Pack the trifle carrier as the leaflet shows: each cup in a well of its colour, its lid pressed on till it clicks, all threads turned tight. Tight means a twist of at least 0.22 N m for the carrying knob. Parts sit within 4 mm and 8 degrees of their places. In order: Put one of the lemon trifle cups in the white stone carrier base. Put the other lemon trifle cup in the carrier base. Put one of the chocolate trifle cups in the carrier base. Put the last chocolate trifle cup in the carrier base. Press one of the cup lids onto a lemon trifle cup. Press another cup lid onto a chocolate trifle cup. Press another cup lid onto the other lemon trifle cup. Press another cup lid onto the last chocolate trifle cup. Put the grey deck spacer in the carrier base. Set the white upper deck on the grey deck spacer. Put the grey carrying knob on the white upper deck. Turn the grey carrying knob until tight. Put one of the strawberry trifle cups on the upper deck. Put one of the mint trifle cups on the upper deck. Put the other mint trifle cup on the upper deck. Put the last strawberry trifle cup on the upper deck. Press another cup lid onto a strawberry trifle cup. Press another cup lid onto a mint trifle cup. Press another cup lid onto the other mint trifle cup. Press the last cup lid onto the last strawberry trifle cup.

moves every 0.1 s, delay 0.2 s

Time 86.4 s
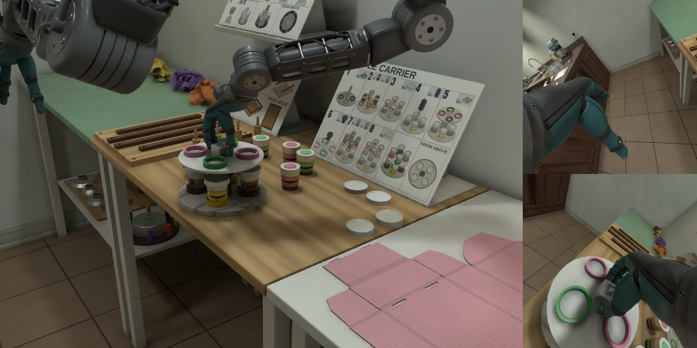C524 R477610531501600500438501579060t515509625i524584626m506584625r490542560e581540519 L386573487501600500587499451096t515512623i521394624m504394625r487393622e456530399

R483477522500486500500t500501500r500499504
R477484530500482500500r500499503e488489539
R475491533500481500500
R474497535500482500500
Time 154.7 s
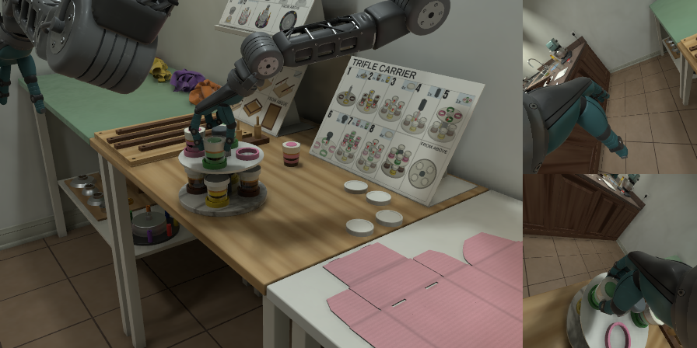C524 R474604516500600501404500526040t515518624i524573625m506573625r490543556e583534535 L386573487500600500587500451096t515512623i521394624m504394625r487393622e456530399

Rt501516497i498491498m500492498
Rt500506499i499497499m500497499
Rt500499500i500501500m500501500
R501500500t500497500i500503500m500503500
Rt500495500i500505500m500504500
Rt500487500i500515500m500514500r500498504
R500497500t500490500i500514500m500513500r500497506
R500488501500501500500i500508500m500508500r500498506
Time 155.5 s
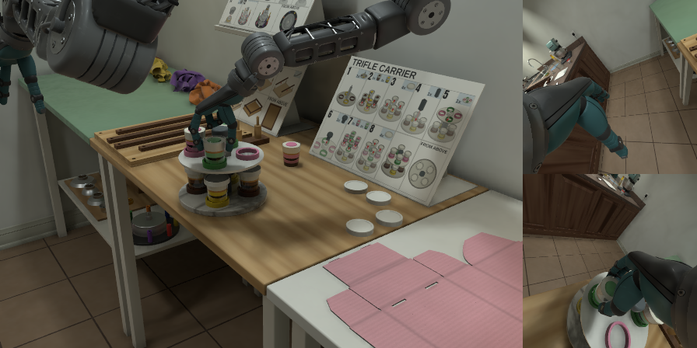C524 R475604516501600501404500526062t515508624i524585626m506585625r490541558e583534535 L386573487501600500587499451096t515512623i521394624m504394625r487393622e456530399

R501477503500504500500i500501500m500501500r500500506
R507471512500510500500i500499500
R515472521500515500500i500499500r500500503
R522480531500518499500e521490504
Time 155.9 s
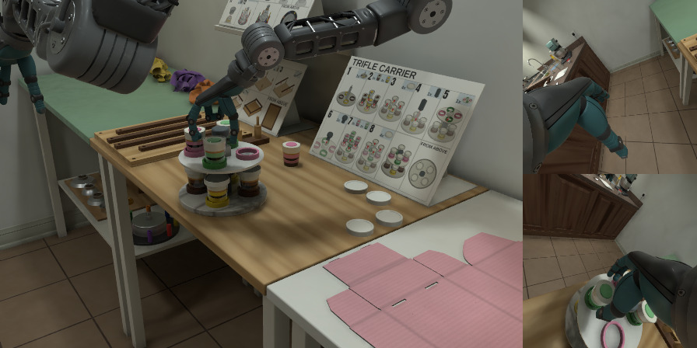C524 R477595519500600501406500535069t515505624i524589626m506589625r490540565e586533535 L386573487501600500587500451096t515512623i521394624m504394625r487393622e456530399

R525490537500519499500e522488505
R527496540500520500500e523488504
R527498539500520500500
R527500539501519500500
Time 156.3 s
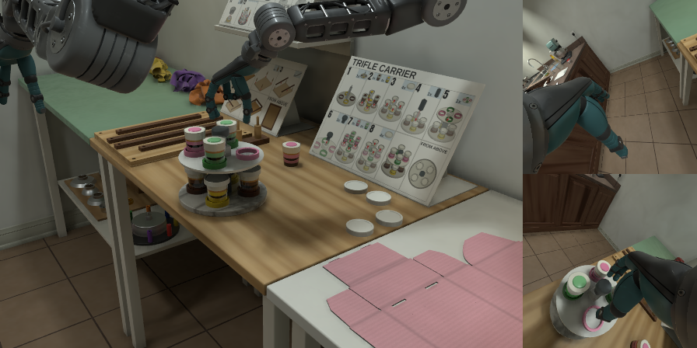C524 R486590531501600500417501556069t515505624i524589626m506588625r490540566e595528537 L386573487501600500587500451096t515512623i521394624m504394625r487393622e456530399

R526501539501519500500
R527505539500519500500
R527508539500519500500e513493498
R526513538501519499500e510495496
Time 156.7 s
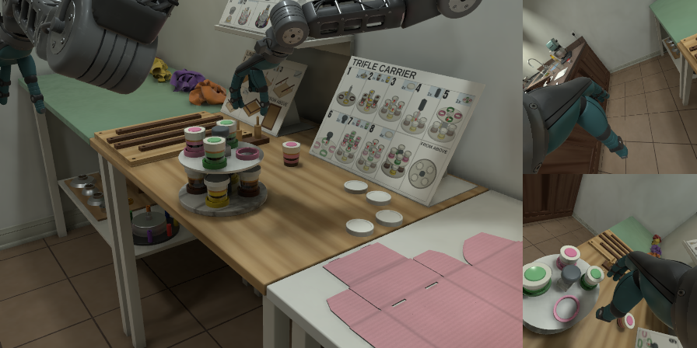C524 R497591547500600500435500576069t515505624i524589626m506588625r490540566e603525536 L386573487501600500587499451096t515512623i521394624m504394625r487393622e456530399

R525517536501520499500e506499493
R524522534500520500500
R523526533500519500500
R522530531501519500500
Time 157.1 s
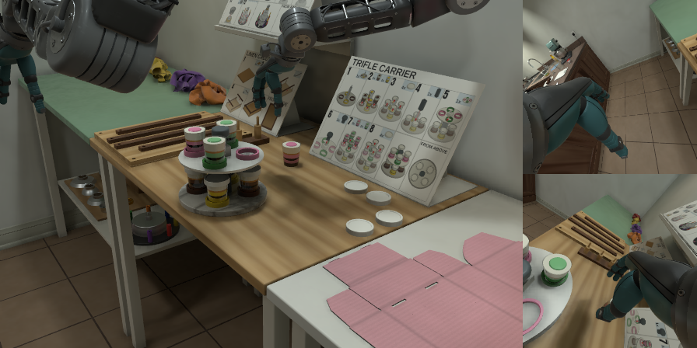C524 R507597562501600500459500591069t515505624i524589626m506588625r490540566e606524534 L386573487501600500587500451096t515512623i521394624m504394625r487393622e456529399

R520532529501519500500
R518533526500519500500
R516533524500518500500e485513491
R513527519501514500500e486511495
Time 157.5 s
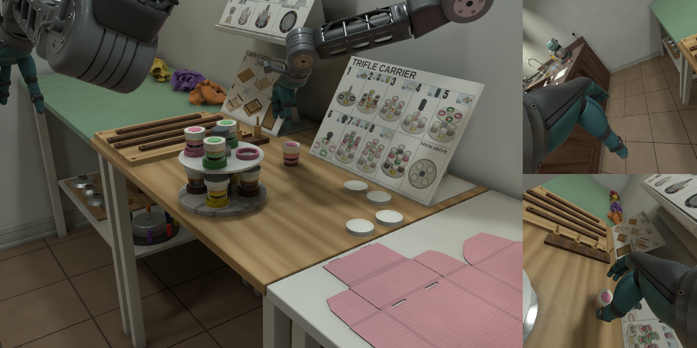C524 R516612575500600499488501599069t515505624i524589626m506588625r490540566e603528528 L386573487501600500587500451096t515512623i521394624m504394625r487393622e456529399

R510520514501510500500
R505511507
R502504502500502500500
R500500500
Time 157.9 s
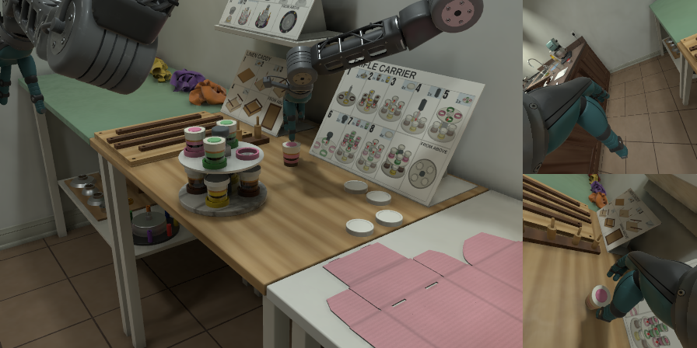C524 R520619580500600500500500600069t515505624i524589626m506588625r490540566e598532527 L386573487501600500587500451096t515512623i521394624m504394625r487393622e456530399

hold
R499502500t500505500i500496500m500495500
R500511500
R500521501t500505500i500496500m500495500
R500526500t500505500i500496500m500495500
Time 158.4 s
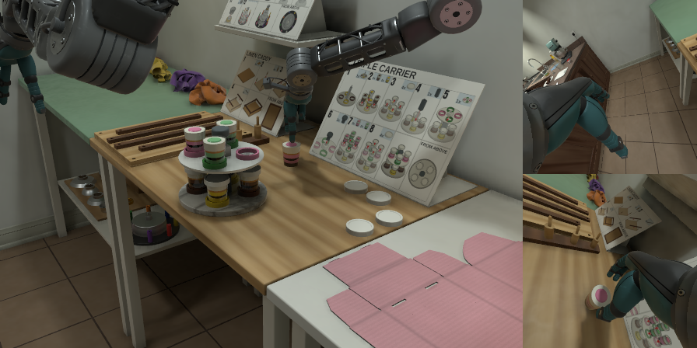C524 R520620580500600500500500600062t515508624i524586626m506585625r490540566e597532526 L386573487501600500587500451096t515512623i521394624m504394625r487393622e456530399

R501523500t500505500i500495500m500495500
R500515500t500504500i500495500m500495500
R500508501t500504500i500495500m500495500
Rt500504500i500495500m500495500
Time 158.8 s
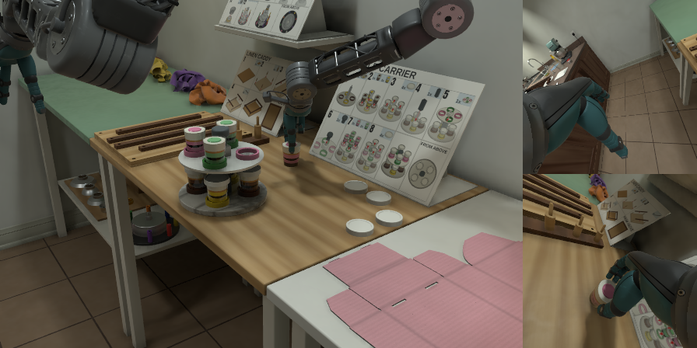C524 R520629581500600500500500600050t515514624i524580626m506579625r490540566e593535525 L386573487500600500587500451096t515512623i521394624m504394625r487393622e456530399

Rt500504500i500495500m500495500
Rt500504500i500494500m500499500
Rt499499500i500494500
Rt500503499i500498499m500497499
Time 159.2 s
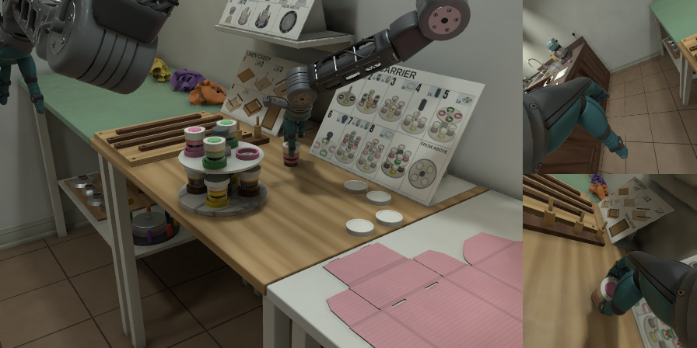C524 R520630581500600500500500600043t515517624i524574626m506575626r490540566e592535525 L386573487501600500587500451096t515512623i521394624m504394625r487393622e456530399

Rt501512498i499495499m500493498r500500498
Rt502521496i499492498m500490497r500500497
R500499499t502523496i499490498m500490497r500500497
R498491496i499489498m500489497r500500497
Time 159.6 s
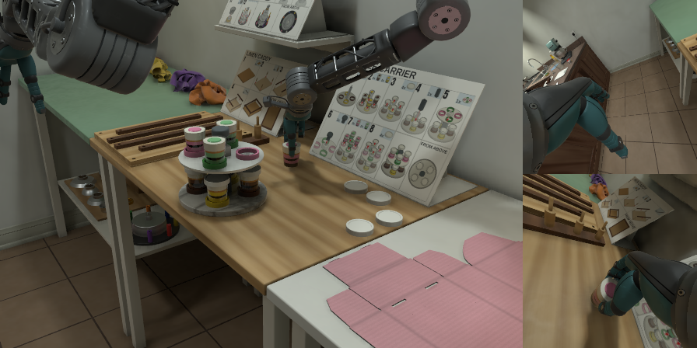C524 R520630581500600500500500600041t515517624i524573625m506574625r490540565e592535525 L386573487501600500587499451096t515512623i521394624m504394625r487393622e456530399

R496480492i498489498r500500497
R492469485500499500500r500500497e513494501
R489461479500498500500r500500497e514493500
R485457474e512495498
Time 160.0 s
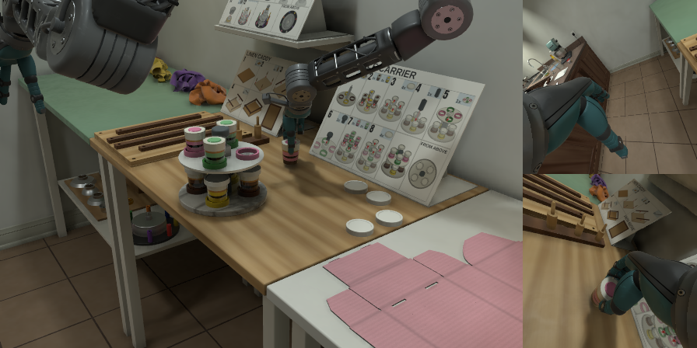C524 R519625578500600500500500600040t516518624i524573625m506574625r490540561e596534524 L386573487501600500587499451096t515512623i521394624m504394625r487393622e456530399

R484456471500498500500r500501498
R483457468500498499500
R482460466500498499500
R479468462499498500500t501522495r500501499
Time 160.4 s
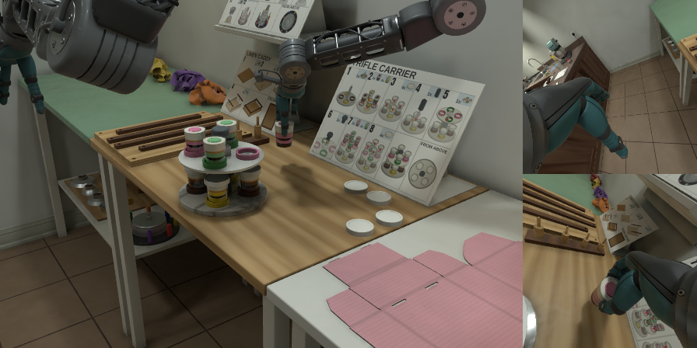C524 R513608567500600501497499600040t516518624i524573625m506574625r490541558e600532522 L386573487501600500587499451096t515512623i521394624m504394625r487393622e456530399

R477477458e488509488
R475487453500498500500e482511485
R473495452500498500500r500501499e479513482
R475500453500498500500e478512479
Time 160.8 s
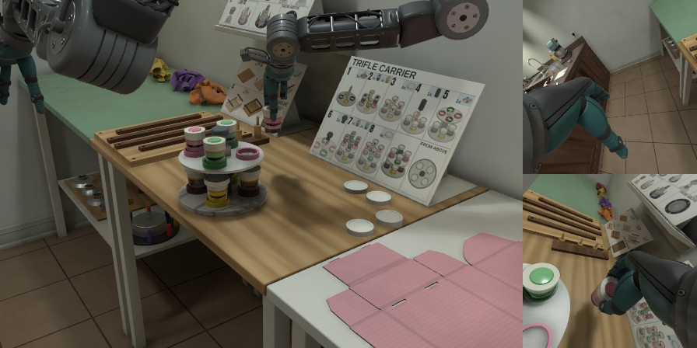C524 R504596551500600500495500600040t515518624i524573625m506574625r490542557e596536517 L386573487501600500587499451096t515512623i521394624m504394625r487393622e456530399

R477500458e479511481
R482500467500499500500
R487500476
R494500488499499500500
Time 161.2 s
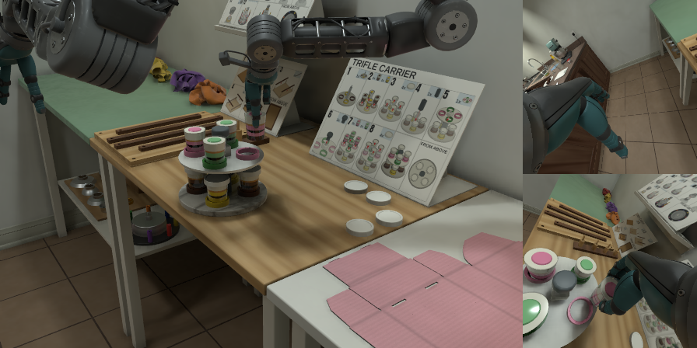C524 R494595533501600501492499600040t515518624i524573625m506574625r490543556e587540509 L386573487500600500587500451096t515512623i521394624m504394625r487393622e456530399

R497500496
hold
hold
R501507500
